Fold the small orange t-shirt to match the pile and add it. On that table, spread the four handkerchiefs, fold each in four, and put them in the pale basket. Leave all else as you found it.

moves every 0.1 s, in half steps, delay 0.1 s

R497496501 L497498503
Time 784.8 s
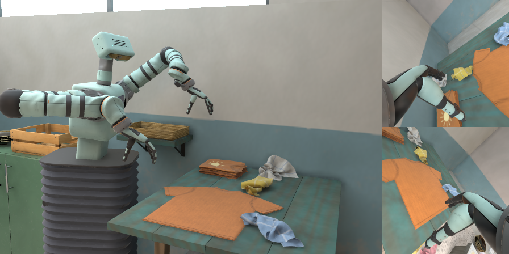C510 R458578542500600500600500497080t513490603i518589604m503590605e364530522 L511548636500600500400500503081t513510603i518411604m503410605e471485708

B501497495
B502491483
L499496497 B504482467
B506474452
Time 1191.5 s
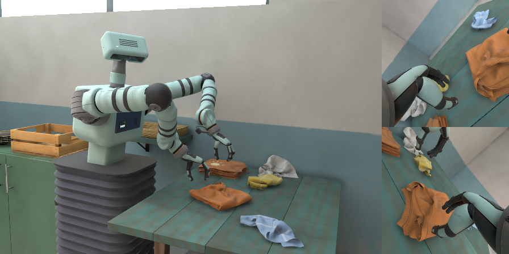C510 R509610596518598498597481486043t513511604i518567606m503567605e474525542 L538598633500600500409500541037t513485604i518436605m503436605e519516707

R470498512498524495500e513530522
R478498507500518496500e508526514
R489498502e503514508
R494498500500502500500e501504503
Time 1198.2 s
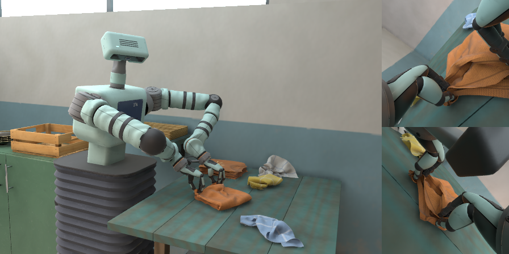C510 R511623598517598495593482468003t513526605i518541605m503542605e469560538 L533623619517598493410519540000t511475604i518463604m503462605e528539687

R501468496502500505500 L502468494504500506500
R502466494502500507500 L505464493504500506500
R503464493502500507500 L505464493503500508500e499462497
R502468494502500505500 L502468494t507461479e498464493
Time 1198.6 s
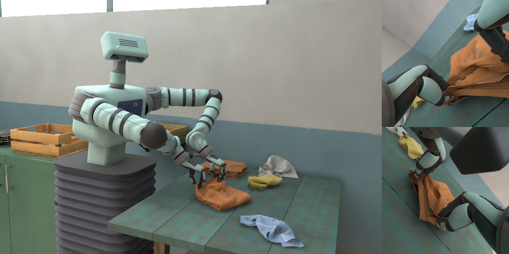C510 R512616597513599496594487467003t513526605i518541605m503542605e470553536 L535616618513599495410513540000t510474604i518463604m503461605e527532688

R501476496500500504500 L500476494501500503500e499480497
R499486497501500503500 L499486497501500503500
hold
R498498499i496474484
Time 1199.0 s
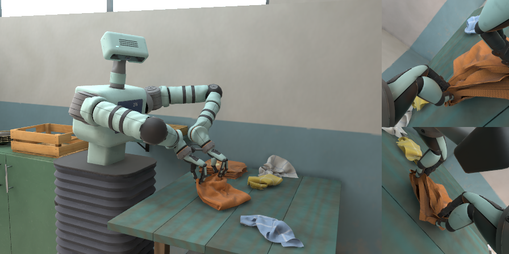C510 R512613596510599497594490467003t513526605i518540605m503542605e470551535 L535612617510599496409511541000t510474604i518463604m503461605e527529688

L498498499
hold
hold
L500498500
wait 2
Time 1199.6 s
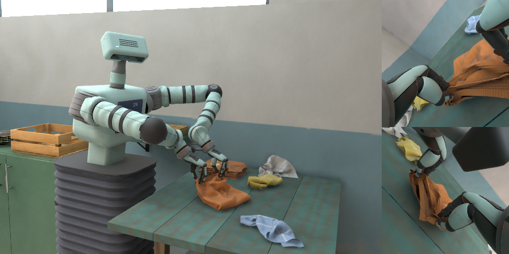C510 R512613596510599497594490467003t513526605i518541605m503542605e470551535 L535613617510599496409511541000t510474604i518463604m503461605e527529688

L497498501
hold
R499490497 L499490497
R501480492499500502500 L501478492501500503500
R505468487500500504500 L505466487
R506458485502500505500 L506458485502500505500
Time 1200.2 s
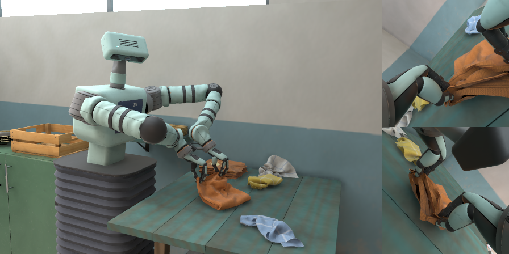C510 R513610595509600497594490467003t513526605i518541605m503542605e470548533 L536610616509600496409509541000t510474604i518463604m503461605e527526687

R507454488502500505500 L508454486502500505500
R509452488502500505500m501485492 L509452488502500505500
R508452490502500505500 L510452491502500505500e491460495
R507454492502500507500t505543476 L510452491502500505500e493462497
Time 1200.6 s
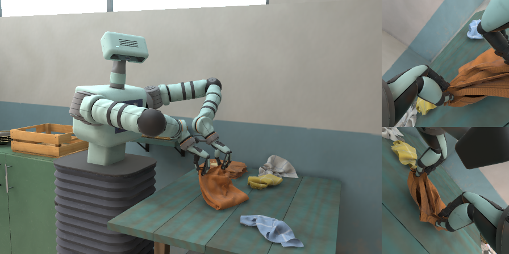C510 R515600592505600499594495467003t513525605i518540605m504542605e468541530 L538600614505600498409505541000t510474604i518463604m503461605e525518687

R509454493502500507500i496474483 L509452493504500506500e490468503
R508454495502500507500 L508454495503500508500e490468503
R510454495503500510500 L510454495505500510500e490472503
R512452496505500515500 L511450498508500514500e490470505
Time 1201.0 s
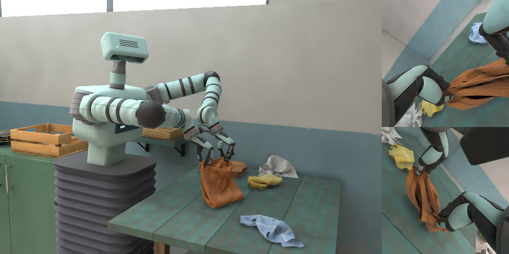C510 R517590591499600501594501467003t513525605i518540605m504541606e468534529 L541590612499600501409499541000t510474604i518463604m503461605e523510688

R511454500506500517500 L512456502509500516500e491478501
R511452504506500517500i496475484 L514452503507500516500e490478503
R514454508506500517500 L512452507506500517500e491480501
R515454510506500517500 L513452510508500518500
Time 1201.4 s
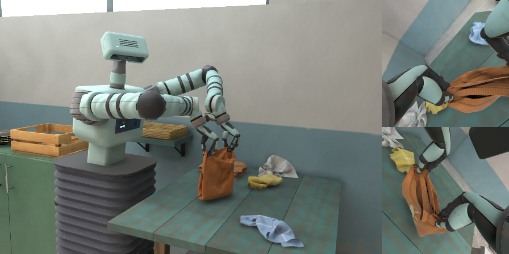C510 R520581591486599505593515467003t513525605i518539605m504541606e469528531 L544581613487599506410486540000t510474604i518463604m503461605e520505689

R511460511505500515500 L512460509508500514500
R506470507505500510500 L508472507505500510500
R503482503 L503484503i496522485
L500492500
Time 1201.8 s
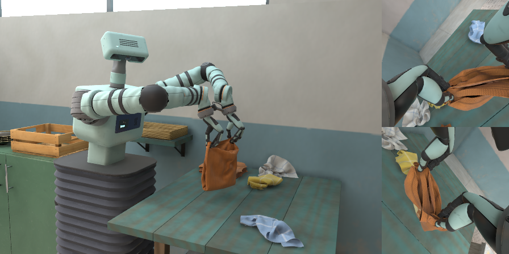C510 R523573593476597509591525468003t513524605i518539605m504541605e470524534 L546574615477597510412475540000t510474604i518463604m503461605e520503690

L497496501502500501500
L496496500
hold
hold
